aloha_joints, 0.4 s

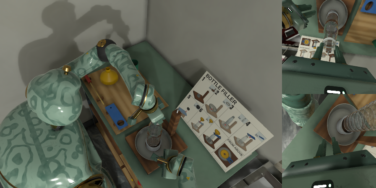R joints 110 66 -113 126 -95 63 -109, 394 -193 915, -2 46 -89, 59 72 36, 20. L joints 120 0 -82 96 130 -118 130, 432 -81 1115, 35 -5 -93, 11 99 -1, 35. Torso joints 280. Base. Camera 132 -391 1845, 34 49 -80, 84 -54 2
[2.097, 0.007, -1.426, 1.680, 2.266, -2.056, 2.262, 0.31, 1.912, 1.150, -1.978, 2.203, -1.658, 1.097, -1.895, 0.18, 0.280, 0.000, 0.000, 0.000]

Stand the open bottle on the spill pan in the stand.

[2.094, 0.003, -1.431, 1.679, 2.259, -2.054, 2.265, 0.28, 1.912, 1.151, -1.978, 2.203, -1.658, 1.096, -1.895, 0.18, 0.280, 0.000, 0.000, 0.000]
